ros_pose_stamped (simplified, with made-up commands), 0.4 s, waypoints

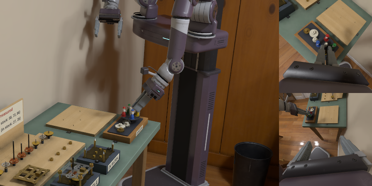R 310 -150 281, 47 50 -73, 70 -71 -4, 94. L 448 241 87, 57 -27 -78, -44 -90 0, 11. Base. Camera 1569 1515 779, -62 -70 -35, -76 64 6
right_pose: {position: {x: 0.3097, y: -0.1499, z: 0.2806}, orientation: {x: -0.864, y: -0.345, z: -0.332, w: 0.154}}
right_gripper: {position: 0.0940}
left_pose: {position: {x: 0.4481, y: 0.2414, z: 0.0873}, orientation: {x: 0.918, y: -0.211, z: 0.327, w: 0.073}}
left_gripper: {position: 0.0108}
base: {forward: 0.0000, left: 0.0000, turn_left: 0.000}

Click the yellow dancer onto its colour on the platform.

right_pose: {position: {x: 0.3088, y: -0.1503, z: 0.2809}, orientation: {x: -0.864, y: -0.345, z: -0.332, w: 0.154}}
left_pose: {position: {x: 0.4473, y: 0.2414, z: 0.0772}, orientation: {x: 0.918, y: -0.211, z: 0.326, w: 0.073}}
left_gripper: {position: 0.0059}
base: {forward: 0.0008, left: 0.0000, turn_left: 0.000}
